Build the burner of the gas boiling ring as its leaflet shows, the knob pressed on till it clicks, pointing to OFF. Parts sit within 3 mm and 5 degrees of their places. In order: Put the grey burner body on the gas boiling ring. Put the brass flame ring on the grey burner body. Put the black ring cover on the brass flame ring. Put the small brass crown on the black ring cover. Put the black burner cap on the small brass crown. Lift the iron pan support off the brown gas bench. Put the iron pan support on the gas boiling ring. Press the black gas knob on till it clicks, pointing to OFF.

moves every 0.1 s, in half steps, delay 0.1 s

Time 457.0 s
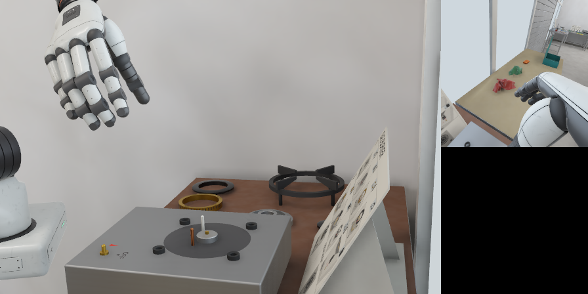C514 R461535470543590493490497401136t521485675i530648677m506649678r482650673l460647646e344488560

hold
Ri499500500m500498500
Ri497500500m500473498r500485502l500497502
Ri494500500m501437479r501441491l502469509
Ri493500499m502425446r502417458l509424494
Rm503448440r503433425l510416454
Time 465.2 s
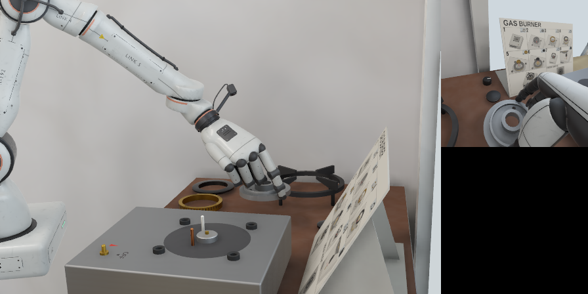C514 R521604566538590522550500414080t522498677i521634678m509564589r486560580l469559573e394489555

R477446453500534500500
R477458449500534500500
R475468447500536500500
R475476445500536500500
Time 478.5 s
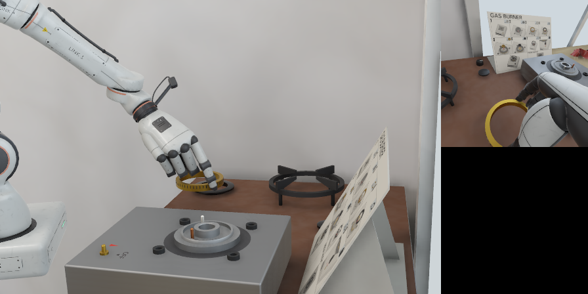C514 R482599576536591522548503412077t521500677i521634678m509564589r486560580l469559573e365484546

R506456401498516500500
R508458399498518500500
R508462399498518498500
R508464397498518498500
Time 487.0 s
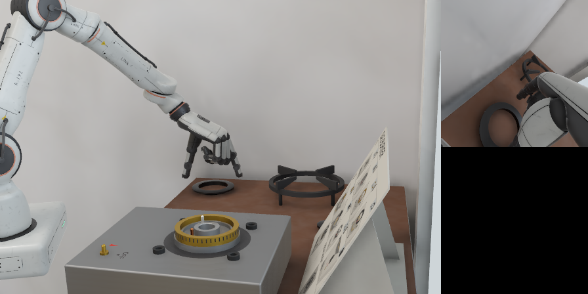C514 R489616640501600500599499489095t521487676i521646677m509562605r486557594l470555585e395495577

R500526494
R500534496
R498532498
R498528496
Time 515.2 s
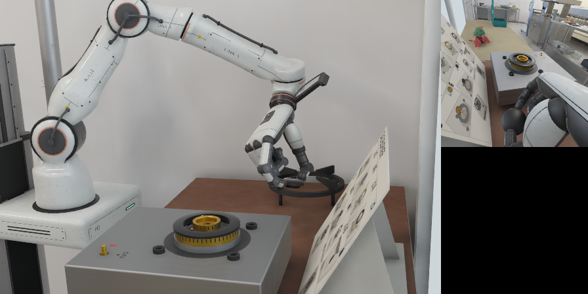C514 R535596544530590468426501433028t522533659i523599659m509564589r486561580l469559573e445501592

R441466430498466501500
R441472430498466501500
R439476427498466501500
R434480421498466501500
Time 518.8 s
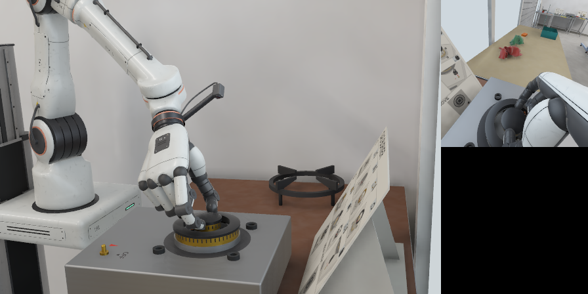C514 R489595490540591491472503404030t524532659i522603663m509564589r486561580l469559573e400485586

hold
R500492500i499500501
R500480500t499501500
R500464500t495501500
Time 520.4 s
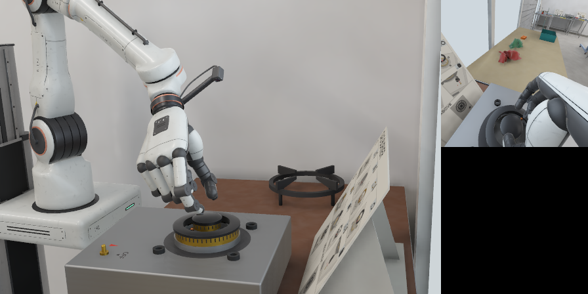C514 R489587490540591491471503404035t521527664i522606665m509562605r486558593l469556584e397484588

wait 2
Rt501495504i499507506
Rt505482511i499521512
Rt501473512i500528511
Rt497468506i501528504
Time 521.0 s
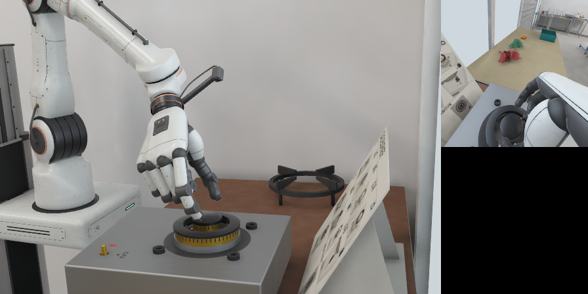C514 R489587490540591491471503404057t525514673i520623676m509562605r486558594l469555585e397484588

Rt498478501i501516501
Rt500487499i501510499
Rt500495499i500505499
hold
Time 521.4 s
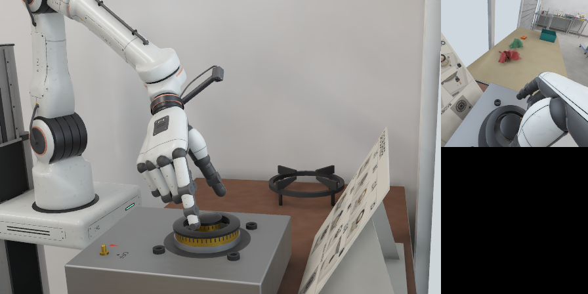C514 R489587490540591491471503404096t522486676i521646677m509562605r486558594l469555585e397484588

hold
R509494515500498500500t500503501i500497501
R521490531501496502500t500509501i500491502
R534488549502492503500t500511501i500489502
R544488565500488504500t500511500i500489500
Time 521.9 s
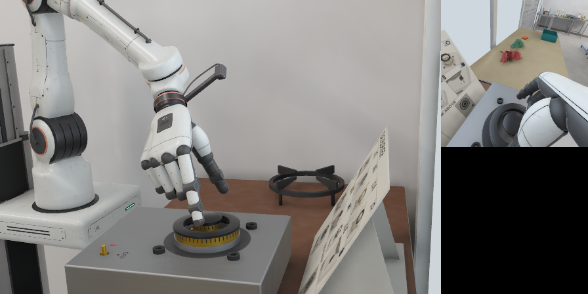C514 R491586493540591492472503404097t522486676i521646677m509562605r486558594l469555585e396484589

R554488577501484506500t500511500i500489500
R558488584502480508500t500512500i500489500
R562490587503478510500t500513500i500488500
R563492588503476510500t500504500i500497500r500500499l501500499
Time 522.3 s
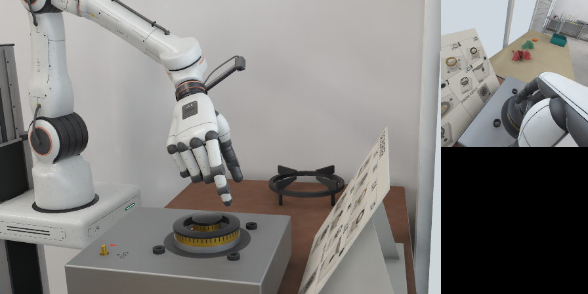C514 R501584507537593495481502402072t522502677i521630678m509562605r486558594l469555585e396484590

R564496590503474510500t500514500i501487500m500500497r500500497l501501497
R564500590503474510500t500503500i500497500m500500501r500499500l501500500
R563504588502474511500t500508500i500491500m500500499r500499500l500500499
R563506588502472511500t500497500i500503500m500500502r500500502l500500501
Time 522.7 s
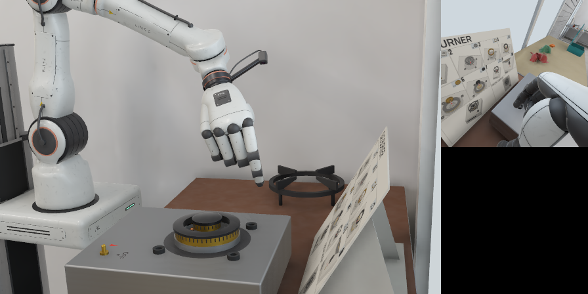C514 R515583527529596502499502400052t522516677i522617678m509562604r486557592l470556583e401485589

R564512590502472511500i500503500l500500501
R562516587502472511500
R562520587500472512500
R560522588499474510500
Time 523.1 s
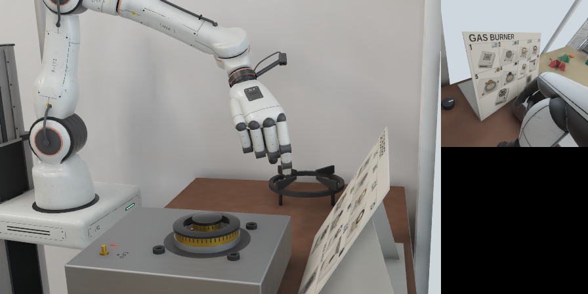C514 R528585547519598506518502402054t522515677i522618678m509562606r486557594l470555585e411486589

R560526588498474508500
R562528587498474508500
R561530585498474508500
R559530586498476508500
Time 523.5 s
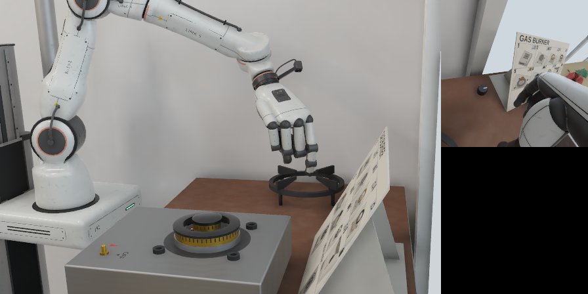C514 R543591569508600506539503408055t522514677i522619678m509562606r486557594l470555585e424490592

R558530589497478507500
R558528584498480504500
R551528577499484503500
R545526566499486503500
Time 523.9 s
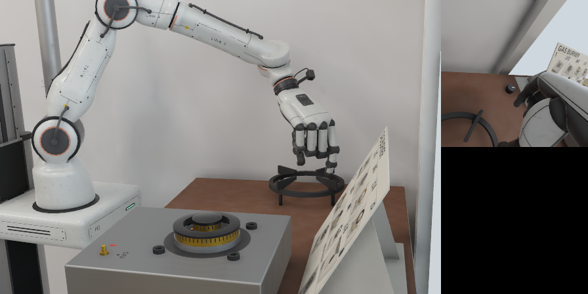C514 R557598588500600504554503416055t522514677i522619678m509562606r486557594l470555585e438497598

R534522549500490500500
R521518531500496500500
R509510515502498499500
hold
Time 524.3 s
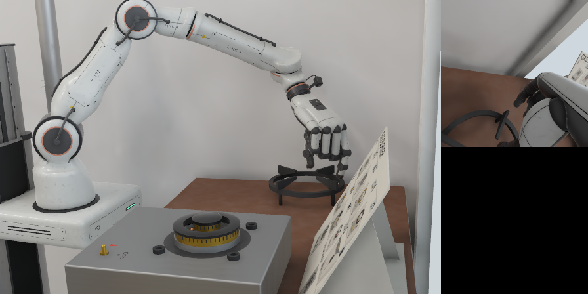C514 R564604599497600502559504420055t522514677i522619678m509562606r486557594l470555585e447503602

hold
hold
hold
hold
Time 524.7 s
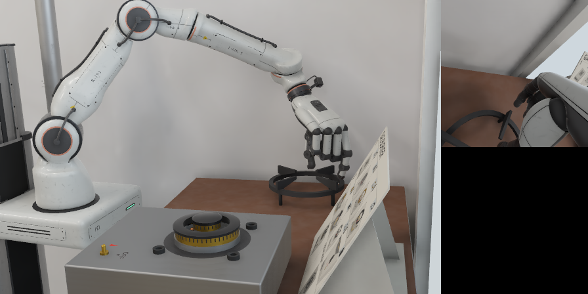C514 R565604600498600503560504420055t522514677i522619678m509562606r486557594l470555585e447503603

R498498497
hold
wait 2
R499510498
R501524497
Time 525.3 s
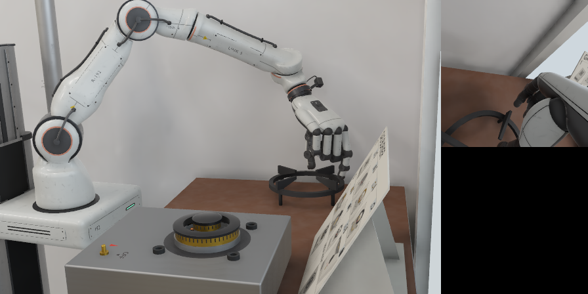C514 R565604600498600503560504420055t522514677i522619678m509562606r486557594l470555585e447503602

R501534497
R499532498
R497526499
R497516499
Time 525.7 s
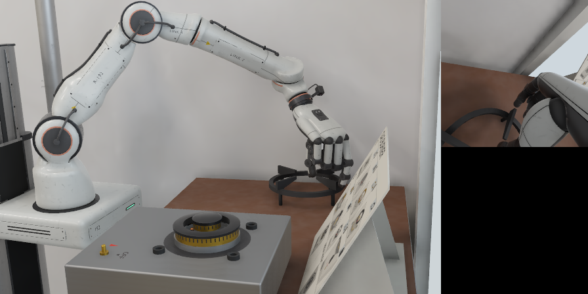C514 R565611599497600503560504420055t522514677i522619678m509562606r486557594l470555585e449505603

R497506499
hold
hold
Rt500503500i500498500
Rt500509500i500492500
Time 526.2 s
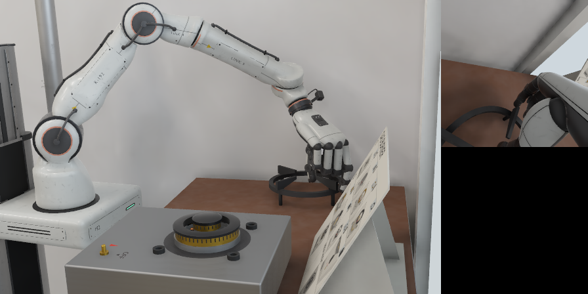C514 R566613599498600503560504420055t522514677i522619678m509562606r486557594l470555585e450506603

Rt500512500i500489500
Rt500511500i500488500
Rt500499500i500499500
Rt500510498i501489498m500500497r500500497l500501498
Rt501522496i502477496m500499495r500500496l501500496
Rt502531494i503469494r500500496l501501496
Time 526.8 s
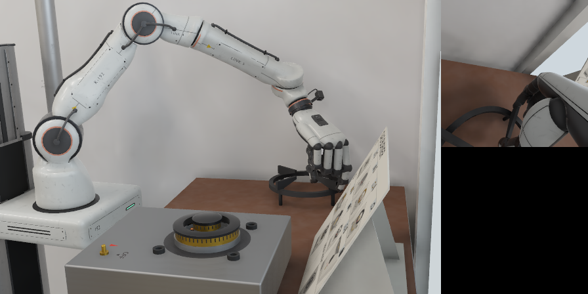C514 R566613599498600503560504420043t522522677i521611678m509562605r486557593l470556584e450506603

R497494499i503470494m500500495r500500496l501501496
R497484499t502532494i504467493m500500495r500500496l501501496
R498472497m500500496r500500496
R495454491t502532493m500500496r500501496l500501497
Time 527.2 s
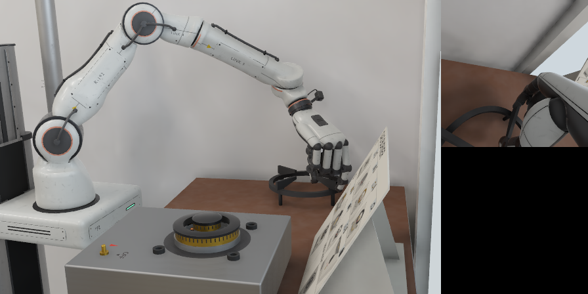C514 R565613599498600502560503420041t522524677i522610678m509562598r486557588l470557579e450506603

R490440483i503468493m500500496r500501496l500501497
R480428463m500500496r499501496l500501497
R470432443m500501496r499501497l500501497
R460442426t502532493i503467492r499501497
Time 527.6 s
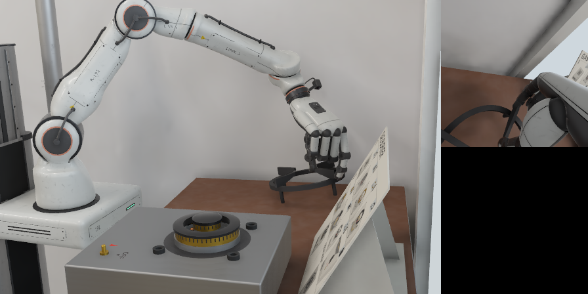C514 R564603595499600502560502420037t522526676i522608678m509561593r486558583l470558575e444501601

R452464417t500513497i501487497m500502498r500502498l500501498
R452470412t497480507i496519507m500501502r500501502l500499502
R469480444t498481507i497519507m500499516r500498514l501496512
Ri497515505m500499515r500498513l501497511
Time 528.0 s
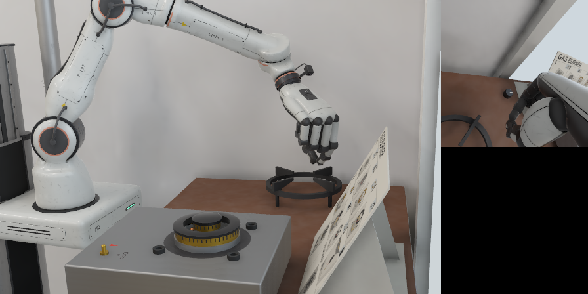C514 R554593578498600503560504420000t523554672i524579673m509563590r486559581l469559573e433494594

Rt500497501i499503501r500499508
R497498499500500500500r500500502l500500502
R502502508t500495500i500505500
R509510523t500489500i500510500
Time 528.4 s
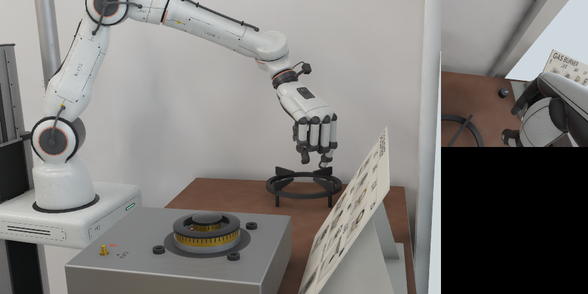C514 R553592576498600504560504420019t522538677i521595678m509562605r486557593l470556584e432493593

R517520544t500484500i500515500
R522528557498502501500t500483500i500516500
R527530563t500486500i500514500
R527534563499502498500
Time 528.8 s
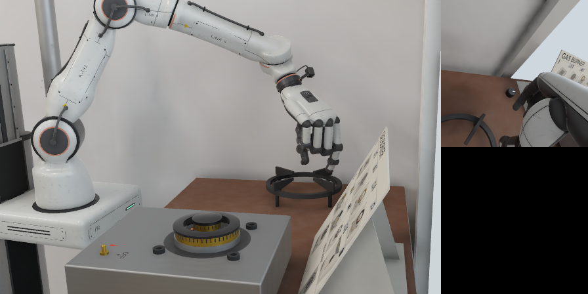C514 R556595583498600504560504420039t521525677i521608678m509562605r486557594l469555584e437496596

R522530552
R513526534
R506516517
R501506506
